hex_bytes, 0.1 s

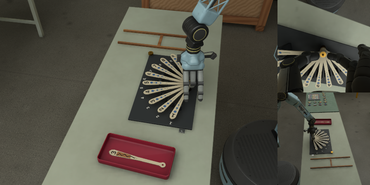R 199 953 1003, 1 100 -1, 1 -1 -100, 21, tips 0 -24 157, 30 111 168, 0 20 160, -30 110 168. Camera 1008, -2 71 70, 100 4 0

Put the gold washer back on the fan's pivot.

8018007C0800800800D3980080080080081B7F98008008008008137EC
